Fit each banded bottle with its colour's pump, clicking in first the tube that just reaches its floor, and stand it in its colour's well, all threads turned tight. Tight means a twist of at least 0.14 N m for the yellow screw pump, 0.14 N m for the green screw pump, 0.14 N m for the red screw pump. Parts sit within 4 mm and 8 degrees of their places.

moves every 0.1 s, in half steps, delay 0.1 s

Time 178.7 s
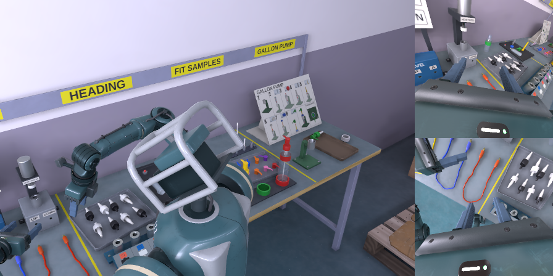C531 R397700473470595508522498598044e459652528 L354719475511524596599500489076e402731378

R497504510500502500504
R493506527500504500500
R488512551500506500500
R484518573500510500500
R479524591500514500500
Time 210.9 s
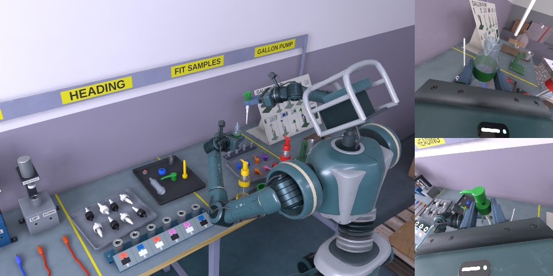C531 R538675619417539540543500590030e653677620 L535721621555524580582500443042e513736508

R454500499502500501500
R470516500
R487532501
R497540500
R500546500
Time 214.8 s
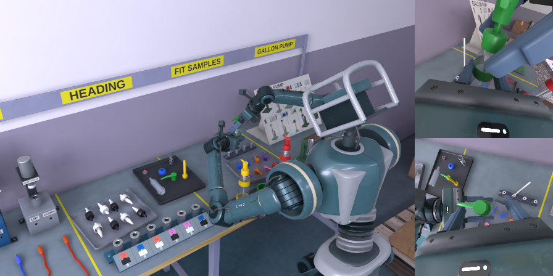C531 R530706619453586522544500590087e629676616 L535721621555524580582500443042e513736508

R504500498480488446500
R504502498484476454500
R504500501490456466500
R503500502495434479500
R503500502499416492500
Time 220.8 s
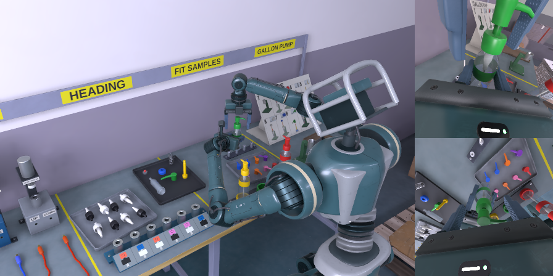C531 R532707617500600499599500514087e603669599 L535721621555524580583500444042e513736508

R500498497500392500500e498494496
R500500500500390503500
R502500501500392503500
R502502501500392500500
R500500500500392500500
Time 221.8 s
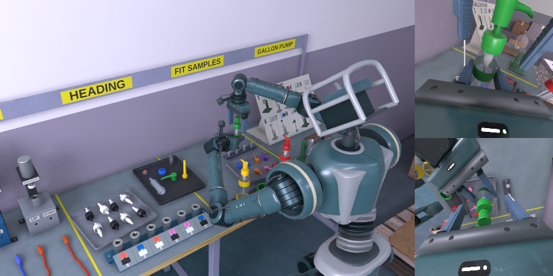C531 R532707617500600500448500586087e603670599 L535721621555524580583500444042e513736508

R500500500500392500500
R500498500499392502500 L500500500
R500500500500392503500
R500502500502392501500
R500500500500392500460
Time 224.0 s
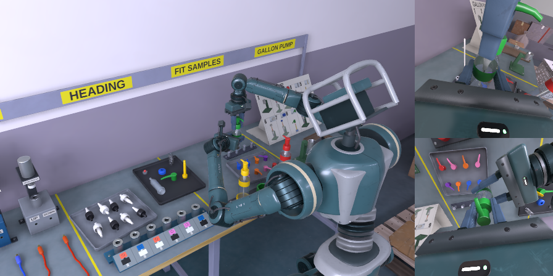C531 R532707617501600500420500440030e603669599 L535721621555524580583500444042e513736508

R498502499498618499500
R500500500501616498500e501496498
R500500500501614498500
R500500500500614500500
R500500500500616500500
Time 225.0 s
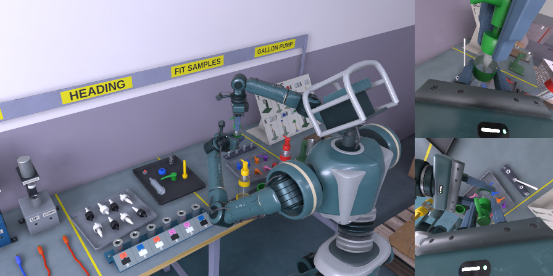C531 R532708617500600500511500599030e603670599 L535721621555524580583500444042e513736508

R500500500498614499500
R501500498501614498500
R500502497500616497500
R500500500498618499500
R500500500500616500500e500496503
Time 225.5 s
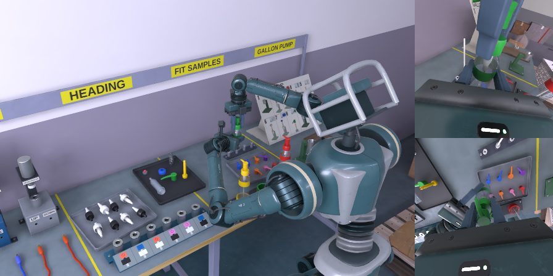C531 R532708617500600499594500535030e603670599 L535721621555524580583499444042e513736508

R501500498500616497500
R501500498500616497500
R500502497498612499500
R500502500500596500500
R500500500500576500500e500494500
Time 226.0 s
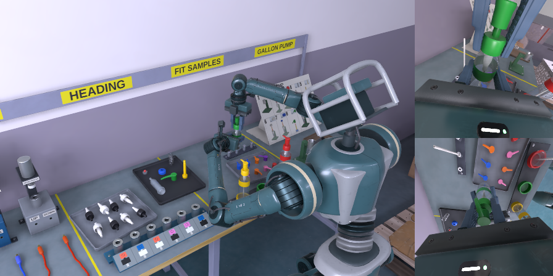C531 R532708617500600500575499433030e603670599 L535721621555524580582499443042e513736508

R500500500498544499500
hold
R500500500
hold
L500500500500498500534
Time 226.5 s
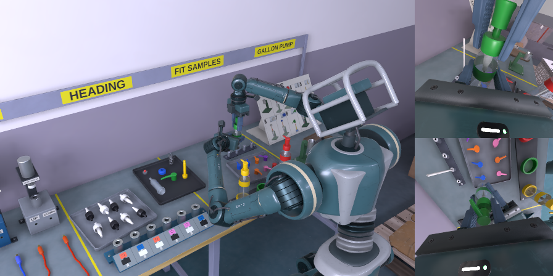C531 R532708617500600499547499412031e603669599 L535721621556524579582500443042e513736509

hold
hold
hold
hold
hold
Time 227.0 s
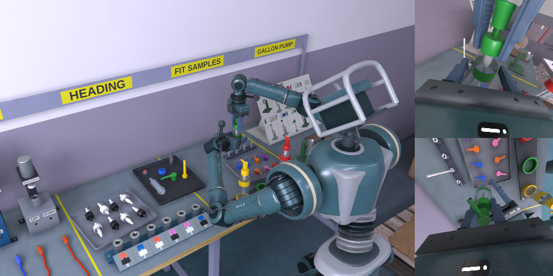C531 R532708617500600499546499411030e603669599 L535721621555524580582500443074e513736508

L498500499
L495498494
R502500501 L491496486
R508502503 L483494473
R515504506500496500500 L473490463
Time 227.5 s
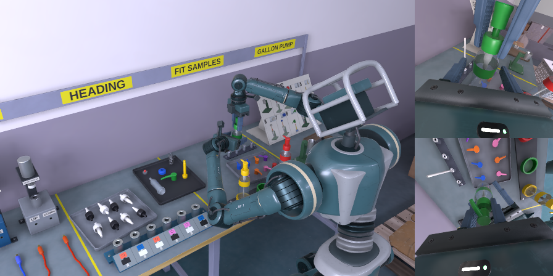C531 R533708617500600499547499412030e603669599 L534721618555524580583500444076e512737507

R526508509500492500500 L463490459
R536512509500490500500 L458490462
R544516497500486500500 L447488484
R545518478500480500500 L443486508
R544522453500478500500 L452490512
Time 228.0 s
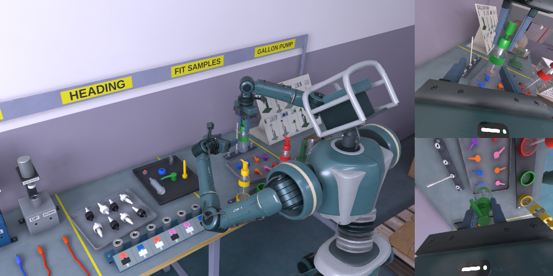C531 R542711618500600500556500417030e613672607 L521717611555524580583500444076e507735500

R541524431500476500500e543514526 L468494506
R537524411500474500500e527512517 L483496503
R532526397498476499500e517514510
R532530392498476499500
R534532396500476497500
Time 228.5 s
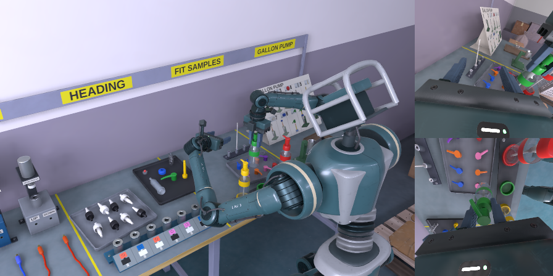C531 R552718595499600500573501432030e623676613 L515716612555524580582499443076e505732503

R535530411498478499500
R534530429500482500500
R527522456500488500500
R518514476498492499500
R507508490498496499500
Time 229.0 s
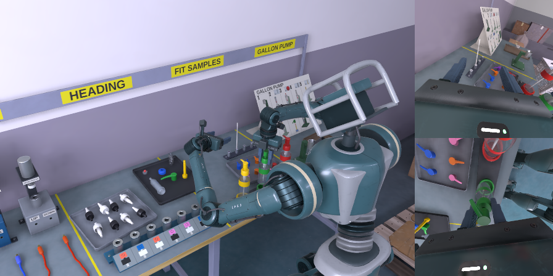C531 R560726576500600500584501445030e624681614 L515716612555524580582500443076e505732503

R502502497
hold
hold
hold
R500504500
R500508500
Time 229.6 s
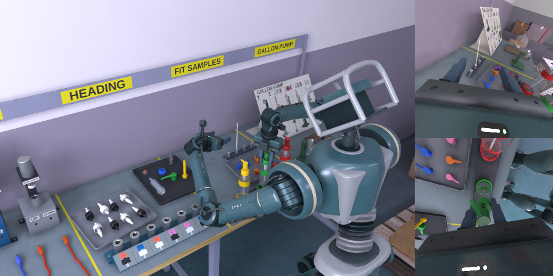C531 R560726575500600500584500446030e624682614 L515716612555524580582500443076e505732503

R501514498
R500520497
R501526498
R501530498
R500530500
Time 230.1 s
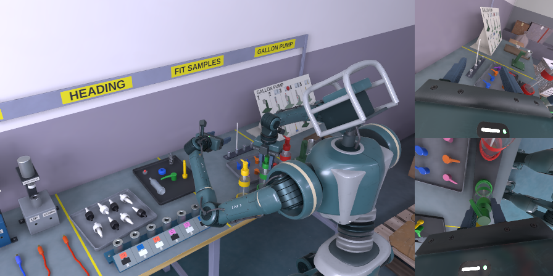C531 R561732575500600500584500446031e624684614 L515716612555524580582500443076e505732503

R500526500
R500518500
R500510500
hold
hold
hold
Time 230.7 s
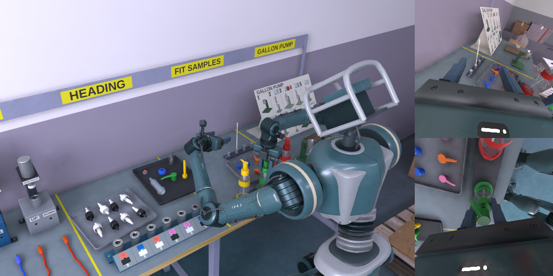C531 R561736574500600500584500446030e624687614 L515716612555524580582500443076e505732503

R500500500
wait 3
R500502500500500500513
hold
R502504501
hold
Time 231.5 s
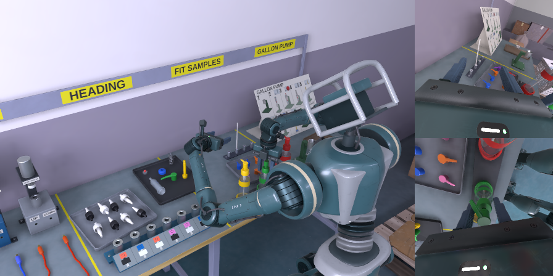C531 R561737574500600500584500446043e624687614 L515716612555524580582500443076e505732503

R500496500
R500480500
R500460500
R500436500
R500416510502500504536
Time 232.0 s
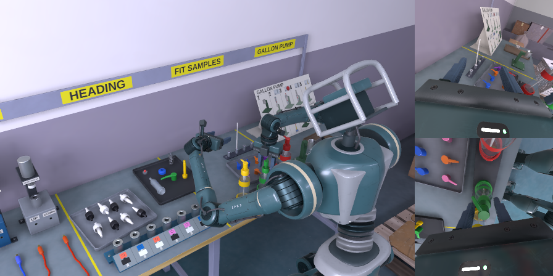C531 R561731575500600500584500446043e624685614 L515716612555524580582500443076e505732503

R503404534506500512500e530428507
R506410556510500517500e549428511
R510434564514500522500e561458515
R511458563514500525500e563486516
R508472553512500521500e557496514
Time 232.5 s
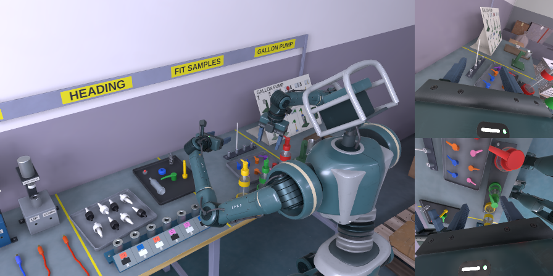C531 R562710585487599508583515447071e634671616 L515716612555524580582500443076e505732503

R508480540510500517500
R505486524506500512500
R502490514505500506500
hold
R499500502
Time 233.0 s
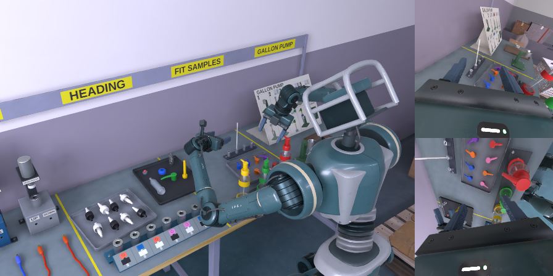C531 R564704595473595516580531449079e644670619 L515716612555524580582500443076e505732503

hold
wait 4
R498500499
hold
hold
hold
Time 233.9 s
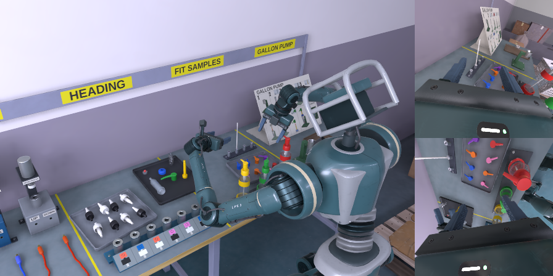C531 R564704595474595516580531449079e644670619 L515716612555524580582500443076e505732503

R498494503499500502530
R494486508
R488472516500500500500
R482460524
R478448531
R475442534
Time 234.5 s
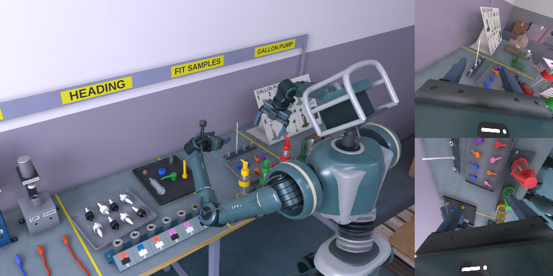C531 R561698598473595516580531449108e642668618 L515716612555524580582500443076e505732503

R475444534
R480456528
R486470519
R492482511
R496492505
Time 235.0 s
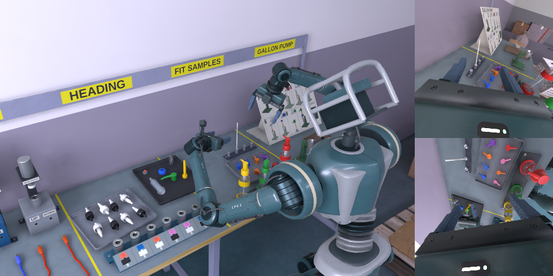C531 R556685606473595515580531449109e637662615 L515716612555524580582500443076e505732503

hold
hold
hold
hold
hold
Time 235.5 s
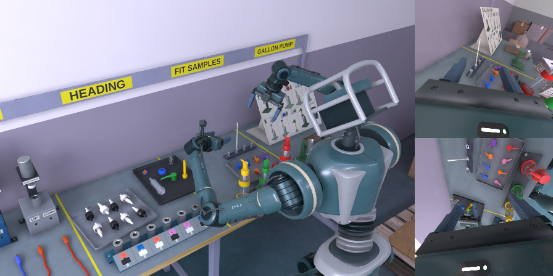C531 R555684607473595516580531449109e637662615 L515716612555524580582500443076e505732503

hold
hold
hold
hold
hold
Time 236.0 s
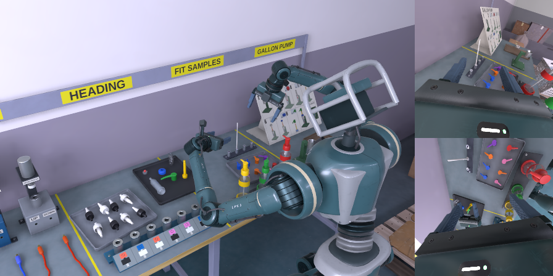C531 R555684607473595516580531449109e637662615 L515716612555524580582500443076e505732503

done
